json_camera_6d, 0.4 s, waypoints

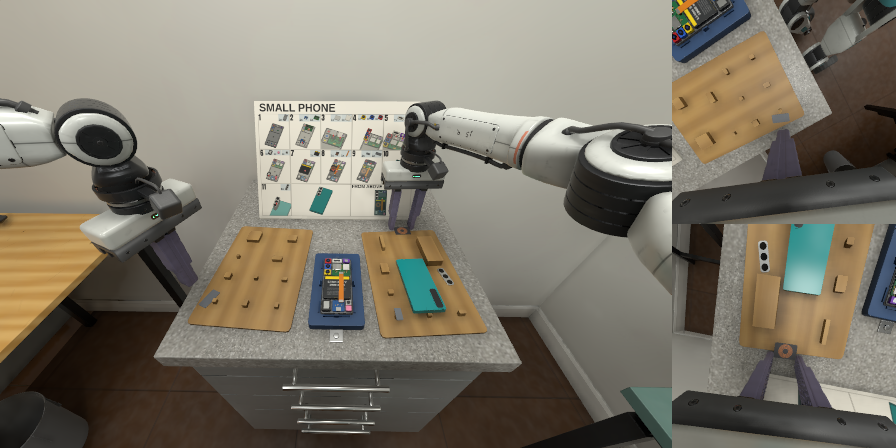R 169 -1 624, 0 77 64, -100 3 -3, 39. L -268 96 434, -1 76 65, -39 59 -70, 0. Base. Head 0 40. Camera 419, 0 -76 -64
{"right": {"position": [0.169, -0.001, 0.624], "rotation": [0.042, 0.643, -0.764, -0.999, 0.025, -0.034], "gripper": 0.039}, "left": {"position": [-0.268, 0.096, 0.434], "rotation": [0.919, 0.265, -0.292, -0.394, 0.590, -0.705], "gripper": 0.000}, "base": [0.000, 0.000, 0.000], "head": [0.000, 0.700]}

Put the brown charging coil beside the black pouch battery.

{"right": {"position": [0.136, -0.006, 0.570], "rotation": [-0.290, 0.612, -0.736, -0.957, -0.189, 0.220], "gripper": 0.037}, "left": {"position": [-0.268, 0.096, 0.435], "rotation": [0.919, 0.265, -0.292, -0.394, 0.590, -0.704], "gripper": 0.000}, "base": [0.000, 0.000, 0.000], "head": [0.002, 0.700]}
